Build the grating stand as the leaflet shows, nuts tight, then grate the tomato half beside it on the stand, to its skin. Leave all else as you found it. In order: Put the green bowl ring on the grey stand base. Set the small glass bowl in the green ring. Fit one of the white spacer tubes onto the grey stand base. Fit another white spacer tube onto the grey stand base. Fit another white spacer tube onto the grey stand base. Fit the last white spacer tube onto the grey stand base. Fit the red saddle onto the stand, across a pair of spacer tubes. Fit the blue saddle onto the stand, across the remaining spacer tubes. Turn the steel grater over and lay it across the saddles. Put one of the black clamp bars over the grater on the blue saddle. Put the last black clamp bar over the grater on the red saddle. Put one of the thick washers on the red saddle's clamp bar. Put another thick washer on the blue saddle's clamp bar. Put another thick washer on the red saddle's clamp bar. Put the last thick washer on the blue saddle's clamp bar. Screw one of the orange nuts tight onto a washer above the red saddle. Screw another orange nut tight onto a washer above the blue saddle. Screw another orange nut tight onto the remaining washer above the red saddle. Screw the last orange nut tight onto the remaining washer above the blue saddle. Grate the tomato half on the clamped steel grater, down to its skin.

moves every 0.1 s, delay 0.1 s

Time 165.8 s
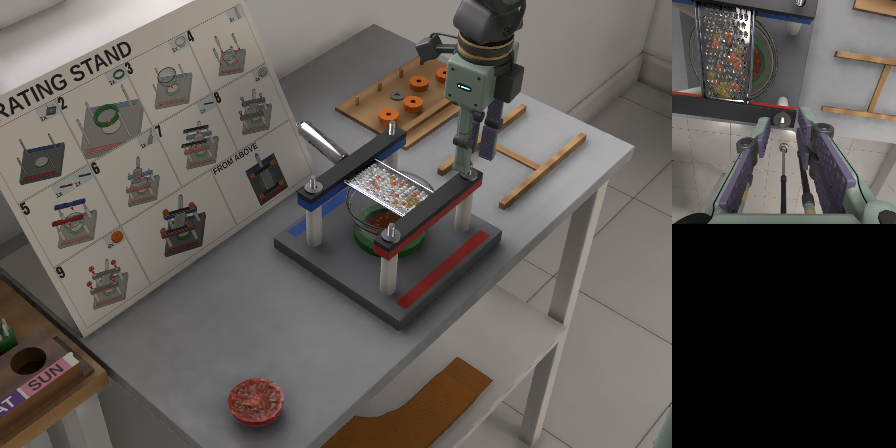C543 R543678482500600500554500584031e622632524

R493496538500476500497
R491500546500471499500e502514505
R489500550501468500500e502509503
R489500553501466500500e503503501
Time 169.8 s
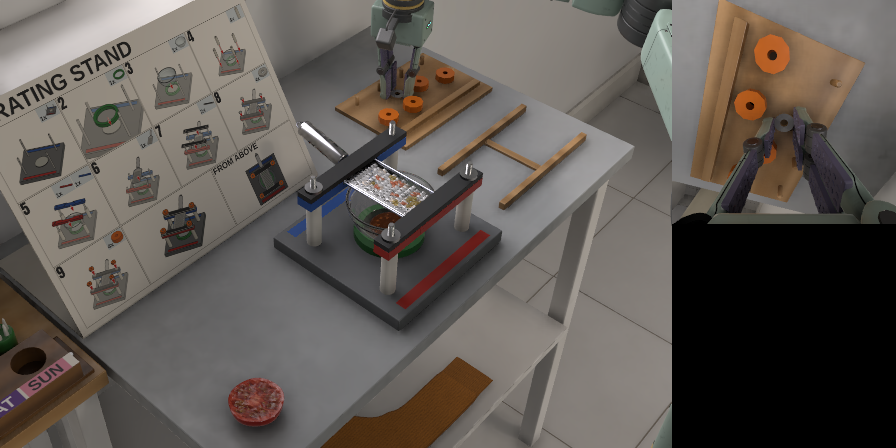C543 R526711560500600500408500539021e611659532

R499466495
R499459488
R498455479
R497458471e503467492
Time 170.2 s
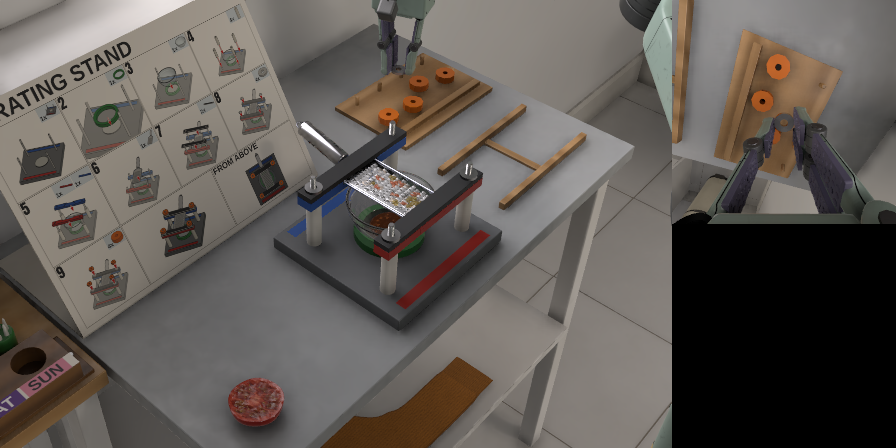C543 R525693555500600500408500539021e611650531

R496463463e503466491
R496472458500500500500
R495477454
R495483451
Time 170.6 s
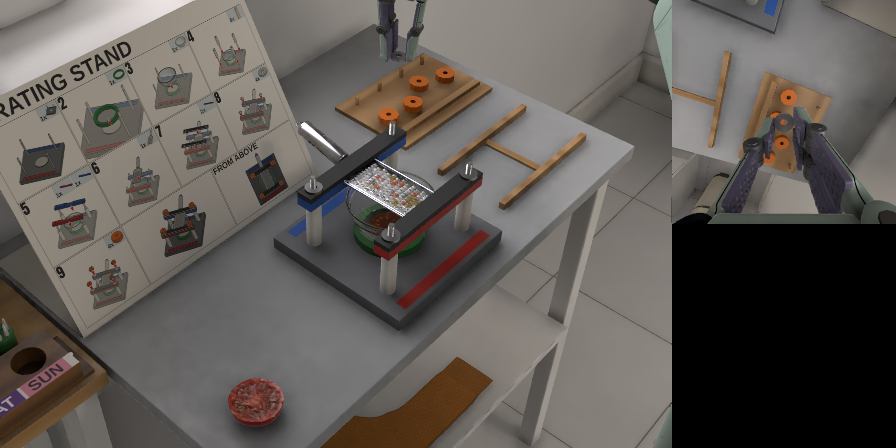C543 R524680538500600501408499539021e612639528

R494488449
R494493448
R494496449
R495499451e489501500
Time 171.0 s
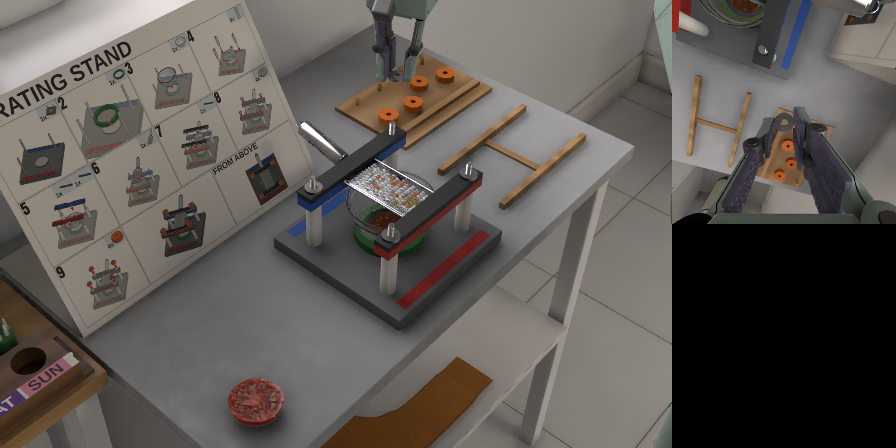C543 R521677517500600501408499539021e610634526

R495501454
R496507468
R497510480
R499509491
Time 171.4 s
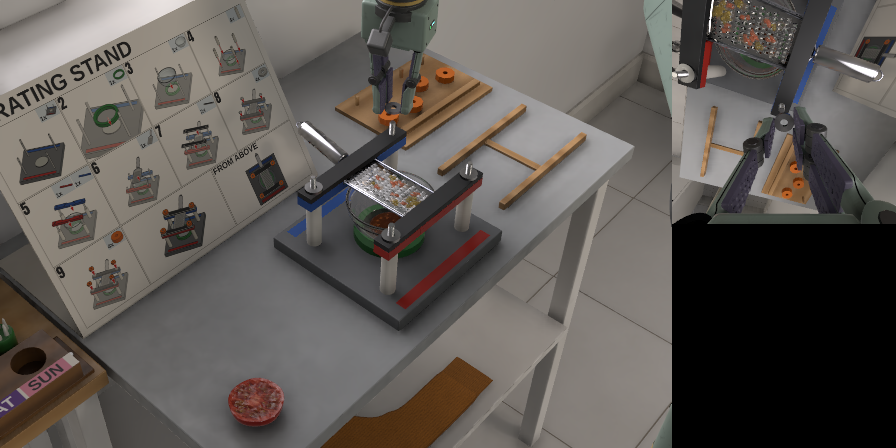C543 R520679502500600501408500539021e605635526

hold
hold
hold
hold
R500501500
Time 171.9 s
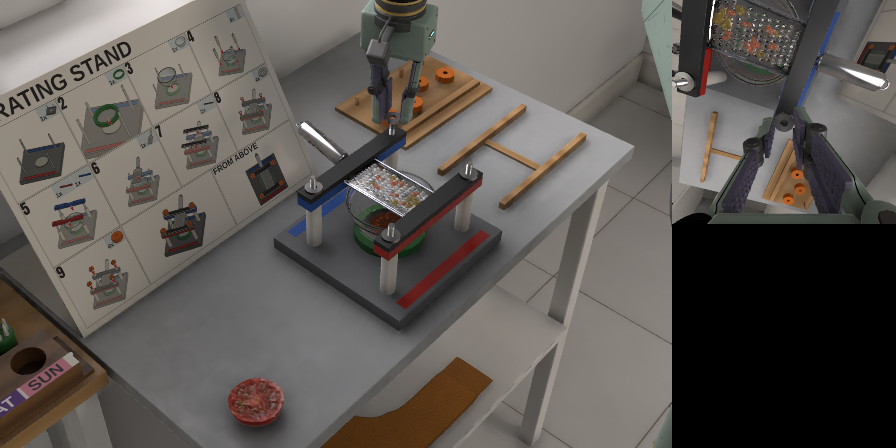C543 R520680502500600500408500539021e605635526

R500503500
R500505500
R500506500
R500505500
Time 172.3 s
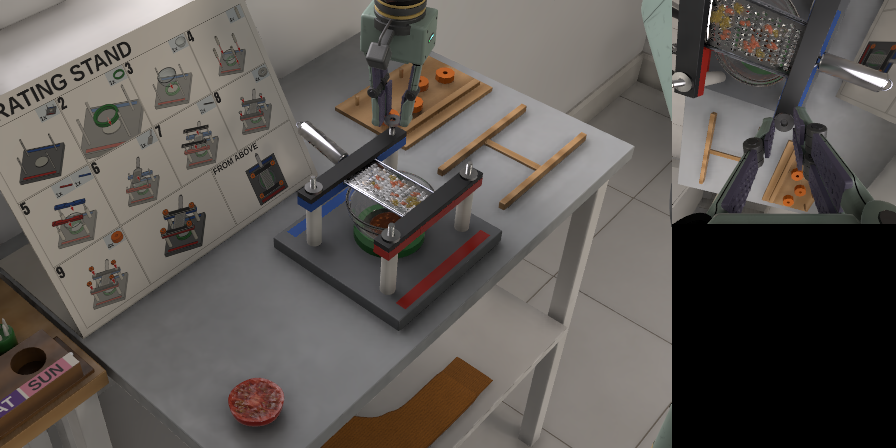C543 R520681501500600500408500539021e605636526

R500505500
R500505500
R500506500
R500505500
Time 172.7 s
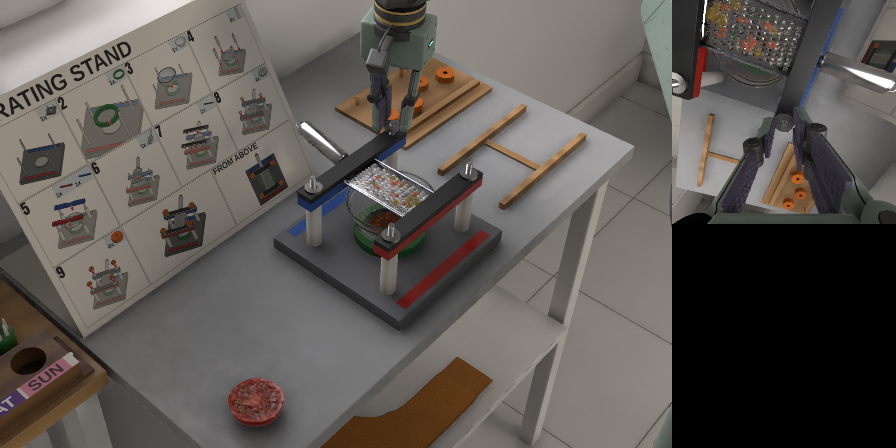C543 R520683502500600500408500539021e606637527

R500505500
R500505500
R500505500
R500504500
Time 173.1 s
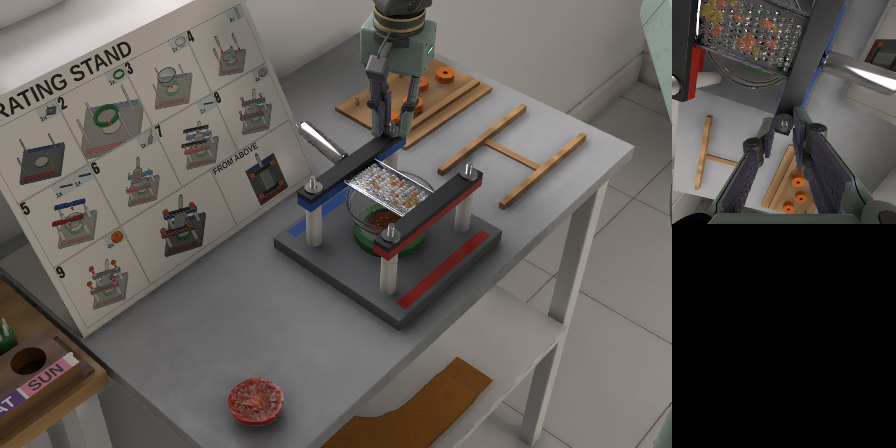C543 R520686501500600500408500539021e606638527

hold
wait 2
R501501501
hold
hold
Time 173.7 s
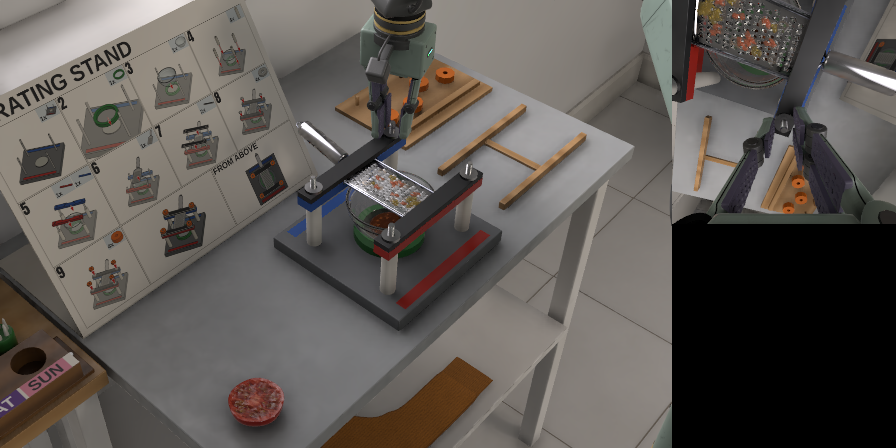C543 R520686502500600500408500539021e606638527

R500501500
hold
hold
R500501500500500500510
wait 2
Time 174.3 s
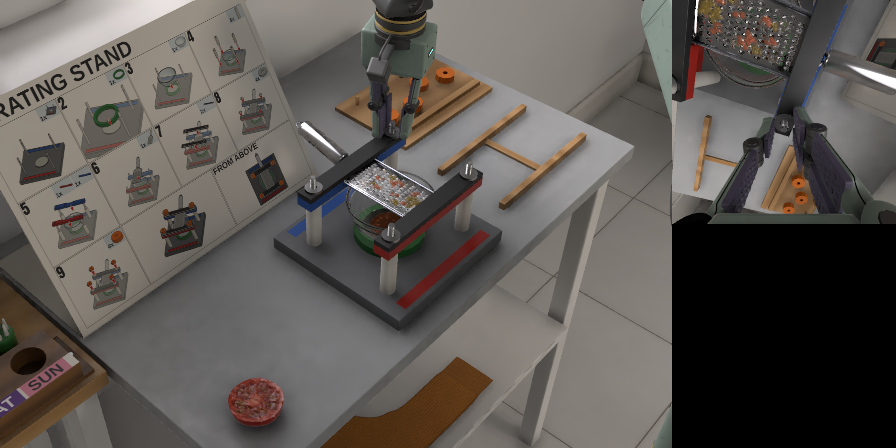C543 R520686502499600500408499539024e606638527

hold
R500498501
R500491503
R503487512500501500500
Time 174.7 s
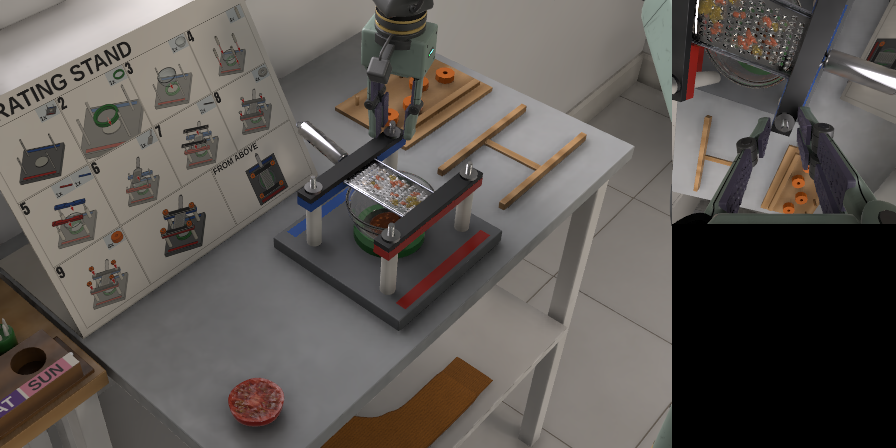C543 R520685502500600500408500539031e606638527

R507490527
R509496541500502500504
R511500550500503499500
R513502554500503499505
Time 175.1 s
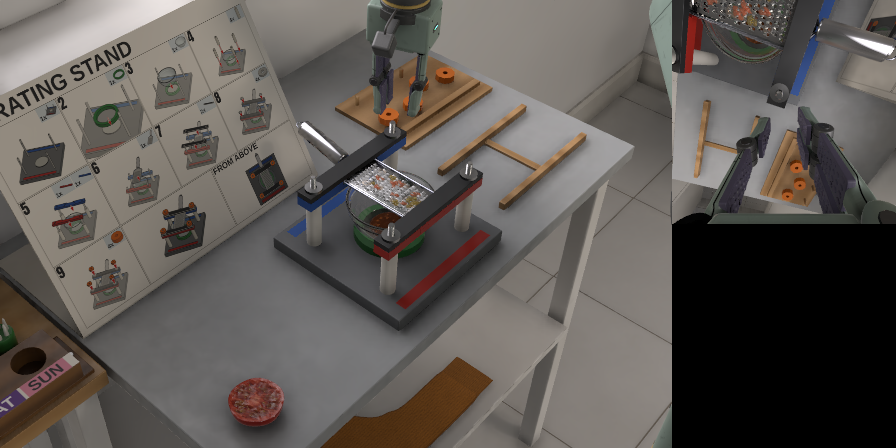C543 R523682515500600500409500541032e612639528

R513505554500503500500
R512510554501503500500
R512515552501503500500
R511519551
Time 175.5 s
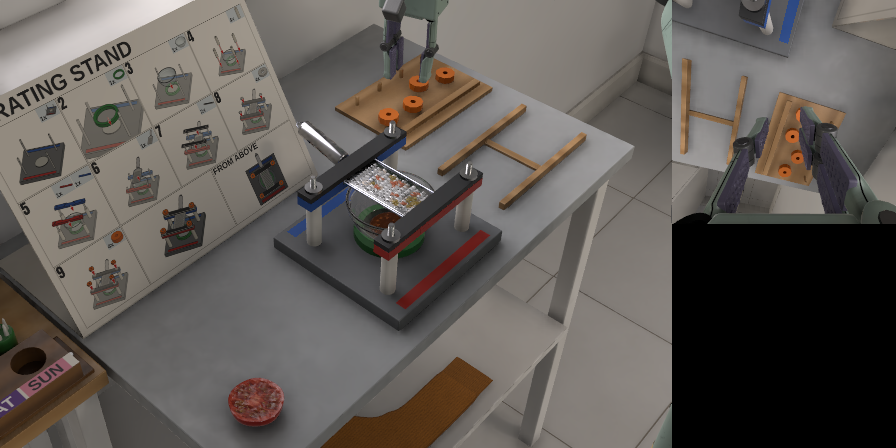C543 R528685537500600500411500545036e616643529

R511524549501502500500
R511528546501503500503
R510531542
R507529533501502500500
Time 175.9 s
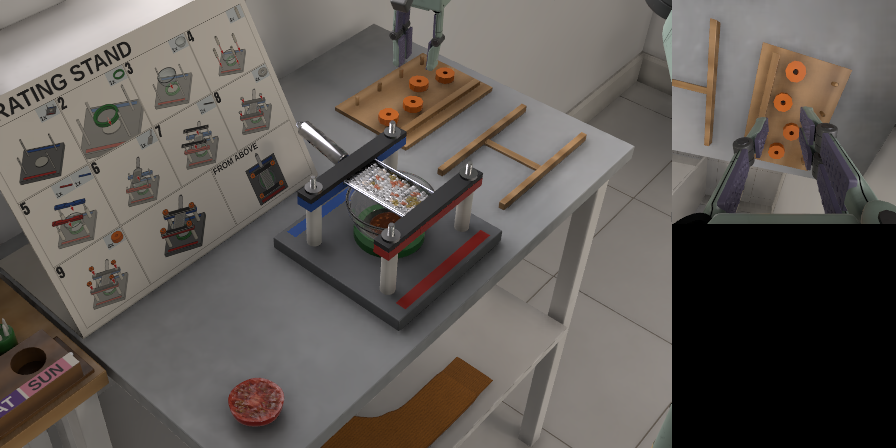C543 R533695558500600499412500548039e617650530

R504526521
R501519510
R500509504
R500502501
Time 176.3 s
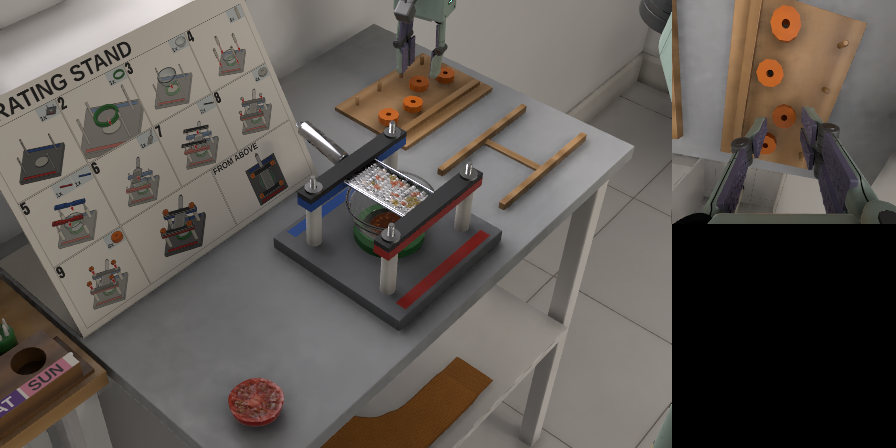C543 R534705566500600500413500549039e617654531

hold
hold
hold
R500503498
R500507498
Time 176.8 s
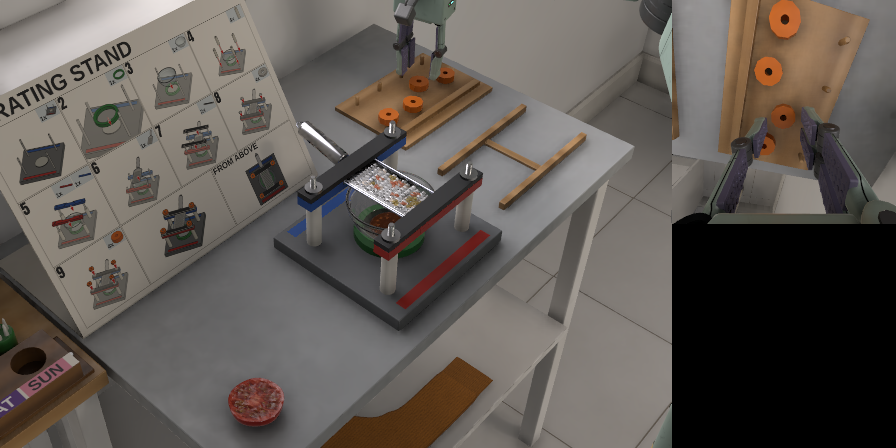C543 R534705565500600500413500549039e617654531

R500510498
R500511499
R500511500
R500510500
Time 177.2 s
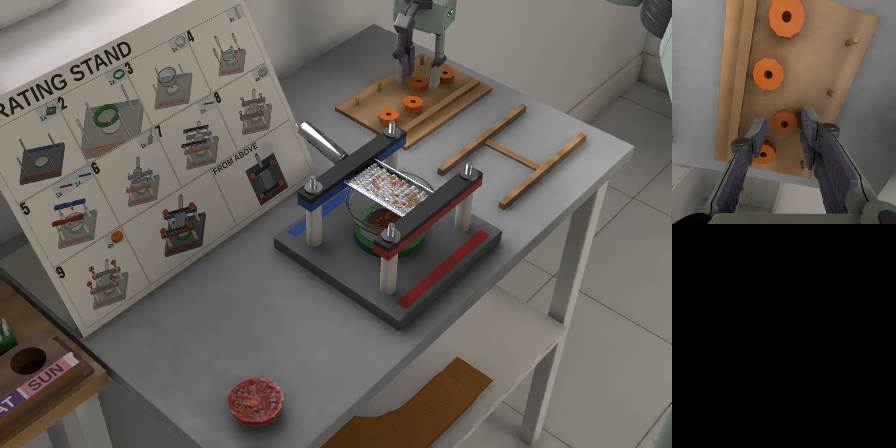C543 R534710565500600500413500549039e618656531

R500507500
hold
hold
R499500500500500501461
